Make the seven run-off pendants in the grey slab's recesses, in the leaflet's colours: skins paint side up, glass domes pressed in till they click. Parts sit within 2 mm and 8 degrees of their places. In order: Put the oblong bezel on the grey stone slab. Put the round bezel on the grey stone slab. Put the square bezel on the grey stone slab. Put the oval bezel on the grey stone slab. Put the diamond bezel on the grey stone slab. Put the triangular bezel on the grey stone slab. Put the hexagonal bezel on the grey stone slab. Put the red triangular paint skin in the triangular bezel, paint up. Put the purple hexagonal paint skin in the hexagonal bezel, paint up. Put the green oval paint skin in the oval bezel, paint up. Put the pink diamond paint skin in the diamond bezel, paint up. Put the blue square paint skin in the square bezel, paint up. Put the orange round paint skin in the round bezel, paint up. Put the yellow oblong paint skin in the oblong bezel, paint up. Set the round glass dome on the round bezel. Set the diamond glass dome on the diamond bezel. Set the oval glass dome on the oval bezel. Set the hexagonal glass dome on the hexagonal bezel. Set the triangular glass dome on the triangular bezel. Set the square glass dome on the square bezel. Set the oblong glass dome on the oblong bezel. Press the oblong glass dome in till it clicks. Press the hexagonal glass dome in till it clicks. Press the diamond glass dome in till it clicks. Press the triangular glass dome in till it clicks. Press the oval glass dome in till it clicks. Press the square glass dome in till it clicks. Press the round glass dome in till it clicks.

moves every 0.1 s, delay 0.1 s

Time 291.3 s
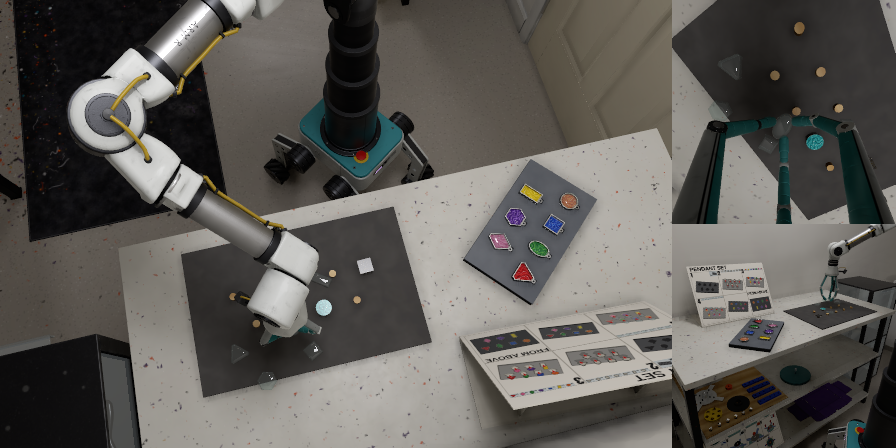C572 R475794293499600500573500568027t500480699i517510699m483510699e416674348

R585496529500496499500e525567492
R585496528500496499500
R586496528500496500500i490490496m509490496
R586496528499496500500
R586497529499496500500
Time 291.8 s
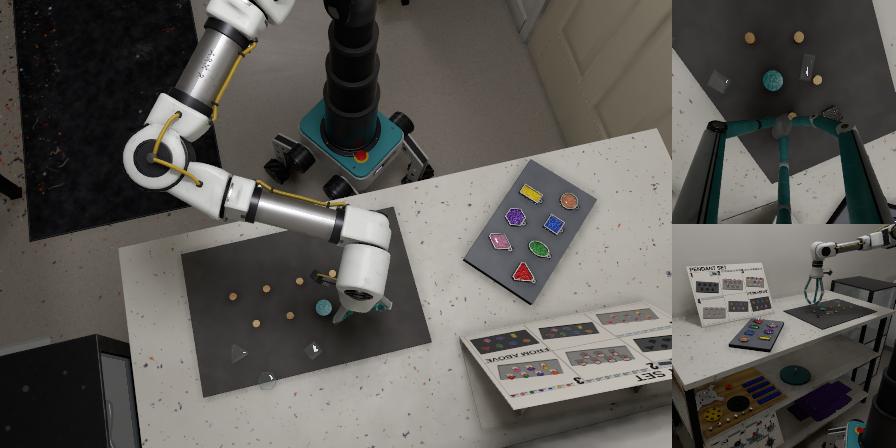C572 R509794304500600501570500572027t500480699i517510699m483509699e427701345

R586497529499496500500
R585498529500496500500
R586498529500495500500
R585498529500495500500
R586498530499496499500
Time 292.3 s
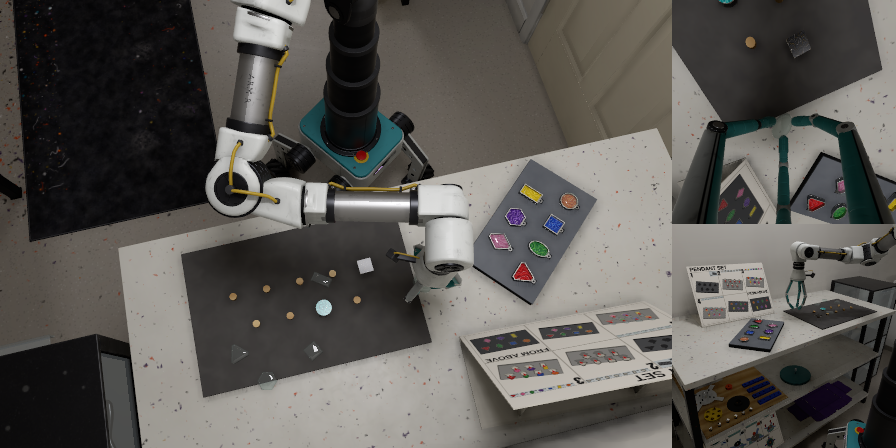C572 R544793315500600501565500576027t500480699i517510699m483509699e454722343

R585498529499496499500
R585499529499496499500i491490497m508491497
R584499529499496500500
R583499529499496500500
R578500527499496500500
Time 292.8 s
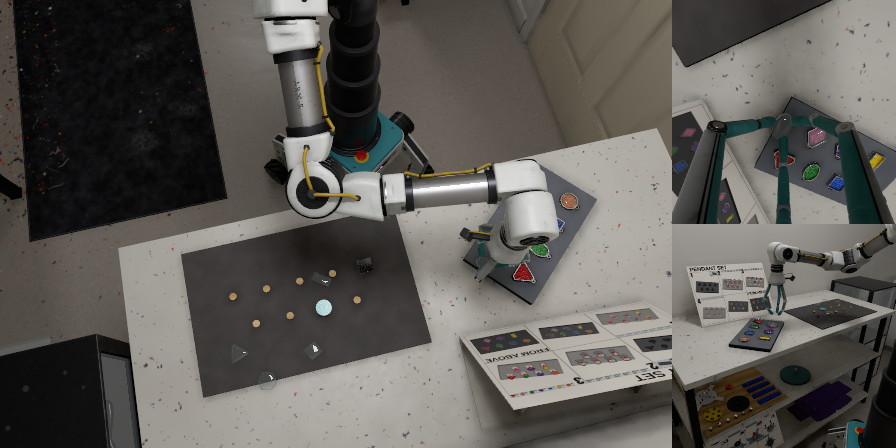C572 R579794327500600500561500579027t500480699i517509699m483509699e486730346

R571500525499496499500
R560502521
R548504517499498499500
R532508512
R518511508500499499500
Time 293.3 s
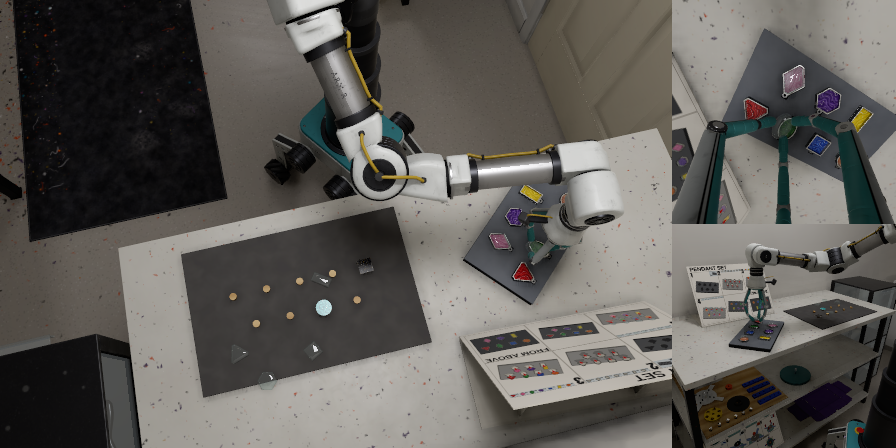C572 R605795335499600500557500582027t500480699i517509699m483509699e514728353

R508509504
hold
hold
Ri492489496
hold
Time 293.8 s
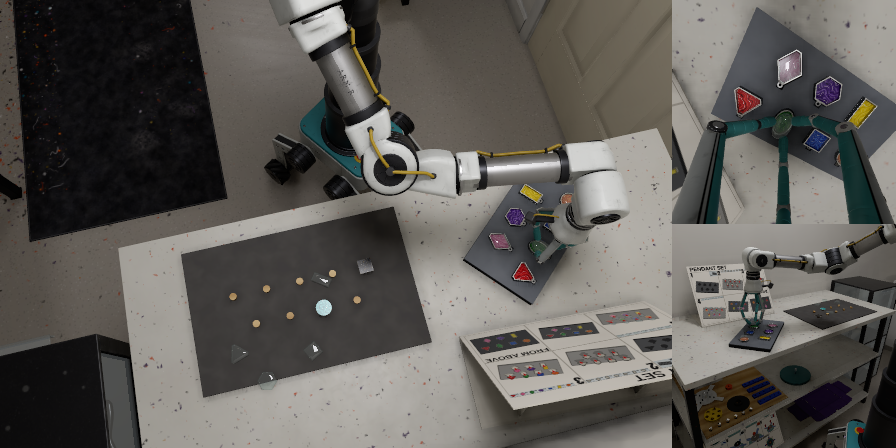C572 R608798337500600500557500582027t500480699i517509699m483509699e518728356

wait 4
R499499501i492490496m507491497
hold
hold
hold
R500501502
R500503502
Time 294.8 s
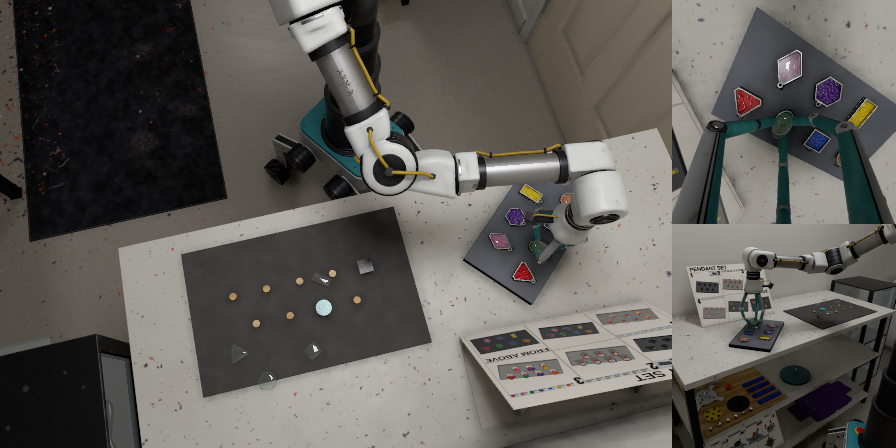C572 R608798336500600500557500582027t500479699i517509699m483509699e518728356

R500505502500501501500
R500505502
R500504502
R500503501
hold
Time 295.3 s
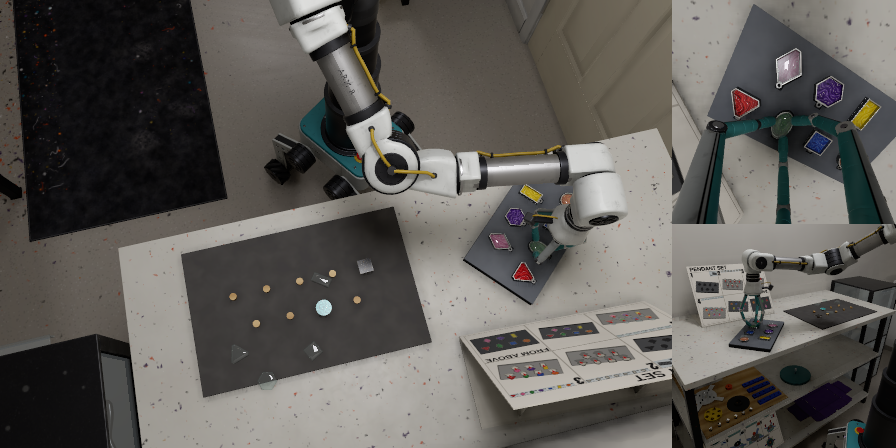C572 R608801337499600500557500582027t500479699i517509699m483509699e518729357

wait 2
R499501502
hold
R499500501
hold
R500500500
R501500501
Rt500513496m506492498
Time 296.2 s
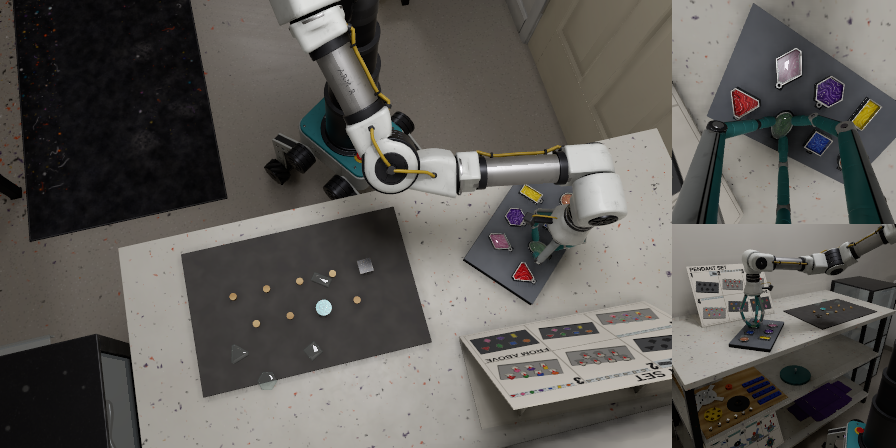C572 R608801337500600500557500582027t500479699i517508699m483508699e518729357

R501500503
R500500503
R499500503
R499500502
R499500501
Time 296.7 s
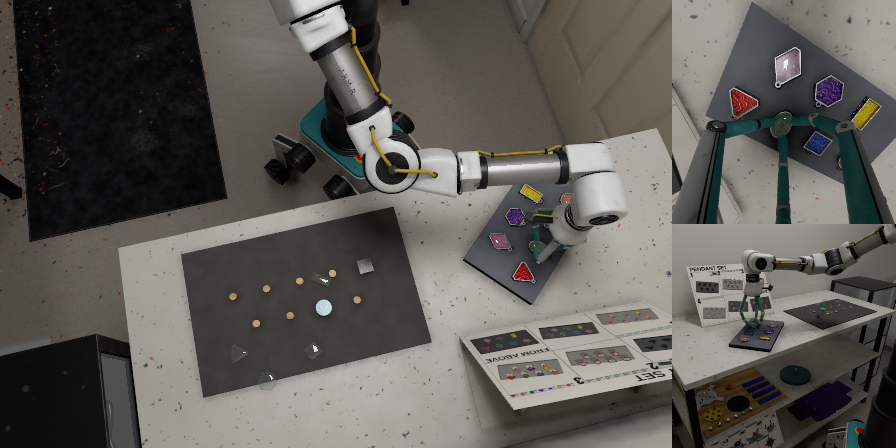C572 R608801337500600500558500582028t500479699i517508699m482509699e519729357

hold
hold
hold
Rt500507498i496495499m503496499
Rt500499500i499500500m500499500
R500499501i501500500m499500500
